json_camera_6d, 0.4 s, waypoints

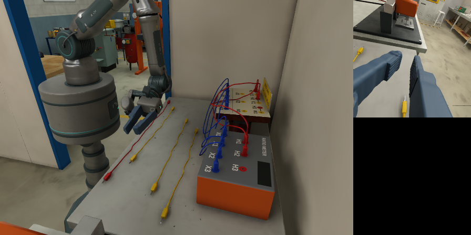R -161 39 748, -38 71 -60, -91 -17 38, 21. Base. Camera 532, -2 -89 -46
{"arm": {"position": [-0.161, 0.039, 0.748], "rotation": [-0.170, -0.688, -0.706, -0.908, -0.169, 0.383], "gripper": 0.021}, "base": [0.000, 0.000, 0.000]}

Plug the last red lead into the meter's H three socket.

{"arm": {"position": [-0.239, 0.159, 0.743], "rotation": [0.061, -0.648, -0.759, -0.967, -0.227, 0.116], "gripper": 0.022}, "base": [0.000, 0.000, 0.000]}
